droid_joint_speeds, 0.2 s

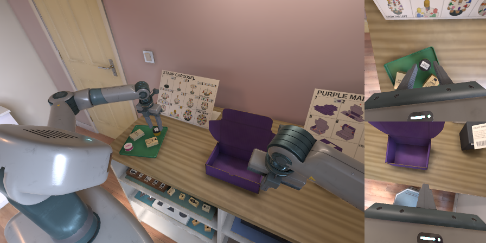R joints 101 52 -78 135 -84 90 -104, 474 -192 197, 24 14 -96, 17 -98 -10, 0. L joints 97 67 -100 104 86 -81 53, 594 452 56, 13 3 -99, 25 -97 0, 55. Torso joints 665. Base. Camera 75 -257 755, 57 54 -62, 63 -77 -10

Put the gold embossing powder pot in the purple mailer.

[0.00, 0.00, 0.00, 0.00, 0.00, 0.00, 0.00, 1.00, -0.17, -0.01, -0.03, -0.01, -0.12, 0.16, 0.03, 0.57, 0.000, 0.000, 0.000, 0.00]
